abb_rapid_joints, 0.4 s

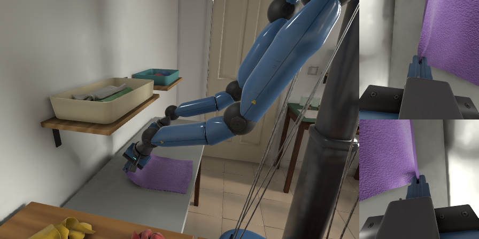R joints -9 18 57 8 -38 -89, 647 -109 73, 58 18 -79, 81 0 59, 3. L joints -9 18 57 8 -38 -89, 646 106 72, 58 -18 -80, -81 0 -59, 4. Torso joints 841. Base. Camera 277 789 577, 20 -92 -35, -98 -22 2
T_ROB_R: MoveAbsJ [-8.7,17.7,56.9,8.0,-37.6,-89.4], vmax, fine, tool0;
T_ROB_R: g_MoveTo 3.2;
T_ROB_L: MoveAbsJ [-9.1,17.9,56.6,8.1,-37.7,-88.8], vmax, fine, tool0;
T_ROB_L: g_MoveTo 4.1;
Set_torso [841.2];
Set_base [0.0,0.0,0.0];

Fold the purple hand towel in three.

T_ROB_R: MoveAbsJ [-9.3,12.2,66.3,6.5,-38.2,-88.1], vmax, fine, tool0;
T_ROB_R: g_MoveTo 0.0;
T_ROB_L: MoveAbsJ [-9.7,12.5,65.9,6.5,-38.4,-87.5], vmax, fine, tool0;
T_ROB_L: g_MoveTo 0.0;
Set_base [0.0,-0.1,0.0];
